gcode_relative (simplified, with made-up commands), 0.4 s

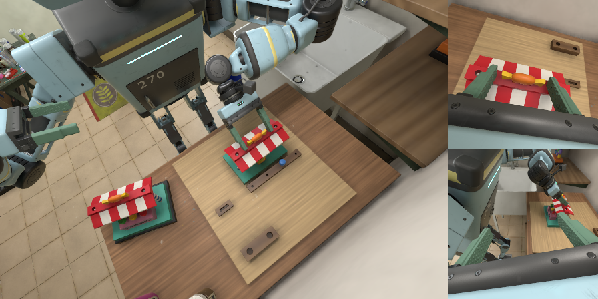R 267 -258 351, -5 92 -38, 96 14 22, 110. L 472 111 161, 77 4 -64, 5 -100 0, 84. Base. Camera 710 -67 682, -44 14 -89, 53 84 -13

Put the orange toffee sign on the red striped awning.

T2 G91 G1 X-11.4 Y-1.1 Z39.2
